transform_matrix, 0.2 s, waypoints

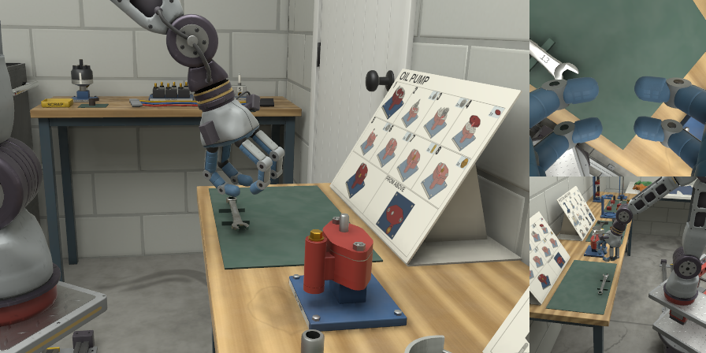R 540 -336 89, 20 -32 -93, -18 -94 29, 26, tips 19 -21 131, 18 21 131, -18 21 130, -18 -21 130. Camera -215 -723 343, 87 42 -26, 44 -90 2
matrix: 0.963 -0.177 0.202 0.540 -0.106 -0.942 -0.318 -0.336 0.246 0.285 -0.926 0.089; gripper: 0.026; thumb: 0.019 -0.021 0.131; index: 0.018 0.021 0.131; middle: -0.018 0.021 0.130; ring: -0.018 -0.021 0.130

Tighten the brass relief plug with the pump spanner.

matrix: 0.936 0.331 0.123 0.597 0.346 -0.930 -0.123 -0.284 0.073 0.158 -0.985 0.071; thumb: 0.019 -0.021 0.130; index: 0.018 0.021 0.130
